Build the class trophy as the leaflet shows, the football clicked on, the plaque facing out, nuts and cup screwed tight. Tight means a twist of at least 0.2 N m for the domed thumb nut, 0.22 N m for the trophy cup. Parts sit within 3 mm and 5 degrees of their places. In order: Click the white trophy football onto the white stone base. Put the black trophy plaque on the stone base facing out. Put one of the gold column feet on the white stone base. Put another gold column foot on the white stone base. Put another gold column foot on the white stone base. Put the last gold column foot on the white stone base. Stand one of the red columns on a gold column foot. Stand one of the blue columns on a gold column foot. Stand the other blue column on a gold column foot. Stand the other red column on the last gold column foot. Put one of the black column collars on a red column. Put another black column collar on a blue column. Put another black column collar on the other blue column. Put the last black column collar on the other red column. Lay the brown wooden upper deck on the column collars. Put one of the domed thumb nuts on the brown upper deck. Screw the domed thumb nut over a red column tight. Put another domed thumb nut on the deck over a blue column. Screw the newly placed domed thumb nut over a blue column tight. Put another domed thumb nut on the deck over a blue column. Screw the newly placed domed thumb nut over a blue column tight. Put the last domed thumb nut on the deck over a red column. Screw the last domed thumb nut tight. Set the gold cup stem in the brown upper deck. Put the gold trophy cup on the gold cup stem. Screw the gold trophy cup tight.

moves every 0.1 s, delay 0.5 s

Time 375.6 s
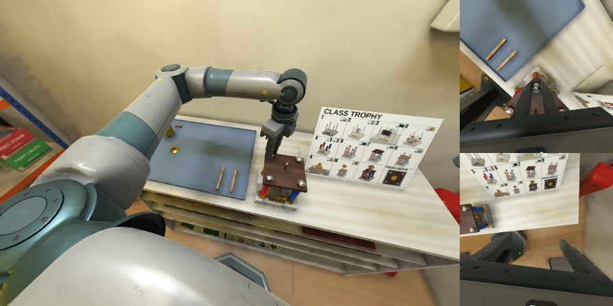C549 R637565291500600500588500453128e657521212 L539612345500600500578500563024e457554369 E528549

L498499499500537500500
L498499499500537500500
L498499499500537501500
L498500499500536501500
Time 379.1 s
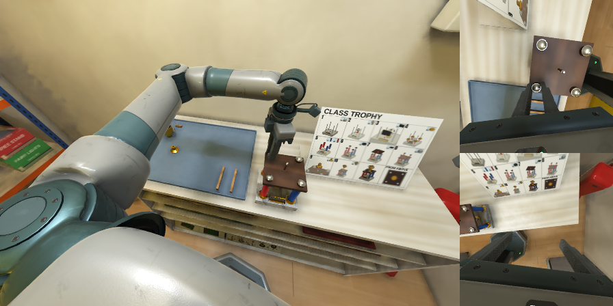C549 R637565291500600500588500453128e657521212 L539612345500600500505500400024e457553369 E528549

hold
L498500500500480500500
L498500500500463500500
L498500500500463500500
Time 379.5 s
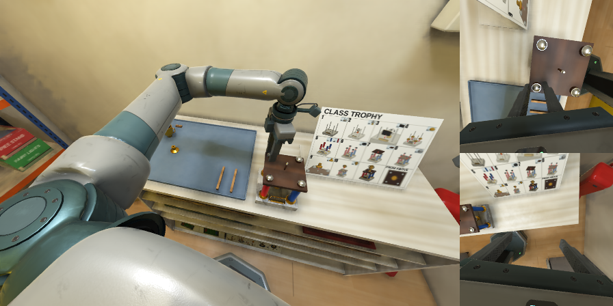C549 R637565291500600500588500453128e657521212 L539612345500600500505500400035e458553369 E528549

L499499500500477500465
hold
L499499499
hold
hold
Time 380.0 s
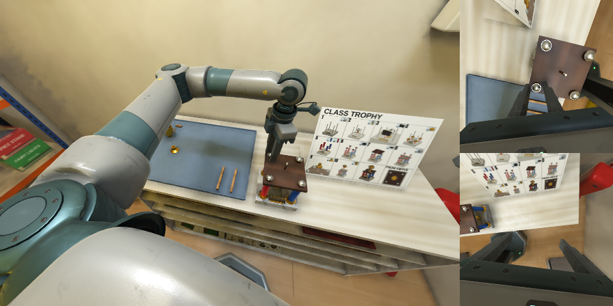C549 R637565291500600500588500453128e657521212 L539612345500600500522500402035e458553369 E528549

L499499500500502499500
L499499500500505500500
hold
hold
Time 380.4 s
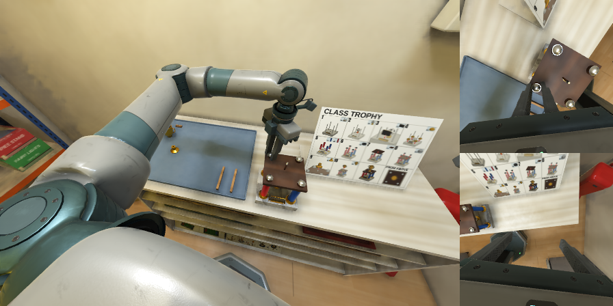C549 R637565291500600500588500453128e657521212 L539612345500600500540500408023e458553369 E528549

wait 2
L498499500501504499500
L498499500501506499500
L498499500500506500500
L498499499500505500500
